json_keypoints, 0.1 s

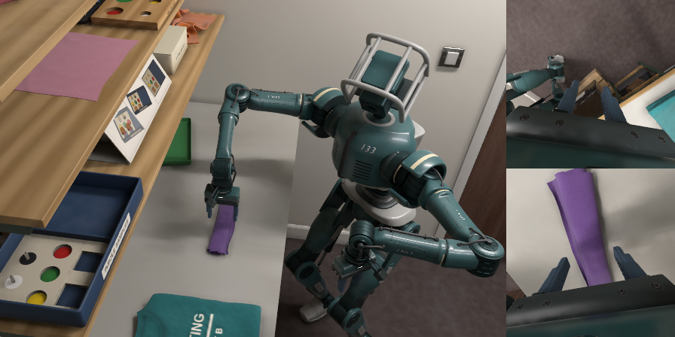R 501 -182 918, 1 2 -100, 74 -68 -1, 78. L 381 303 992, 1 -1 -100, 99 -15 1, 40. Base. Camera 1125 856 2166, -44 -62 -65, -83 56 3
{"right": {"points": [499.9, -183.9, 1037.7, 464.8, -149.1, 918.0, 536.6, -215.1, 917.5]}, "left": {"points": [379.4, 304.1, 1112.1, 410.0, 298.5, 992.4, 351.1, 307.2, 991.8]}, "base": [0.0, 0.0, 0.000]}

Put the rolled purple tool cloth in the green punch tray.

{"right": {"points": [497.5, -180.2, 1019.7, 461.9, -146.9, 899.7, 534.6, -212.0, 899.8]}, "left": {"points": [379.5, 304.2, 1112.2, 410.2, 298.8, 992.6, 351.2, 307.5, 991.9]}, "base": [0.1, 0.1, 0.000]}
